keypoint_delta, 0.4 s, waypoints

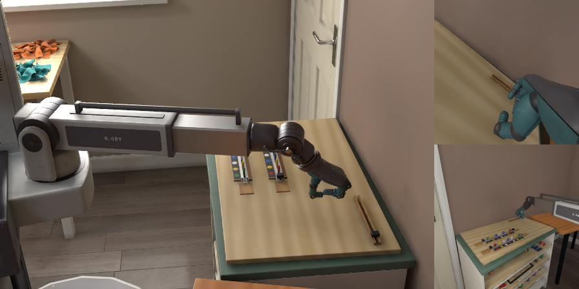R 270 944 1334, 1 100 1, 100 -1 4, 14, tips 17 25 104, 17 70 106, 6 36 86, -9 32 78, -18 32 70. Base. Camera 1793, -2 50 87, 100 3 0

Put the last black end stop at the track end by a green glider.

R603515375495501495504501496t500500500i500501501m500500499r500500499l501500501 B500500500
